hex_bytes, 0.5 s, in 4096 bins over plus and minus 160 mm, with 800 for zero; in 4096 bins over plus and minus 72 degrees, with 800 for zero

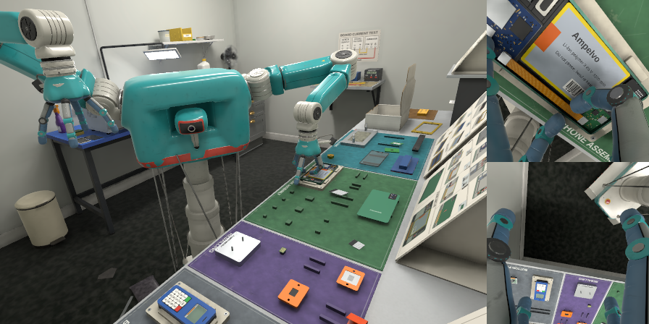R -380 159 608, 1 100 -1, 94 0 34, 126, tips 0 -73 123, 72 0 123, 0 72 123, -72 0 123. L 192 429 882, 1 100 -1, 80 -2 -60, 13, tips 0 13 112, 88 0 115, 0 -14 111, -87 0 116. Base. Camera 447, -3 39 92, 100 7 0

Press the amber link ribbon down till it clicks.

8008008008008008000008008008008008008008008008008008008008017FE7BA800800800E4280080F80085A8007B58008008007A38007AE800800800
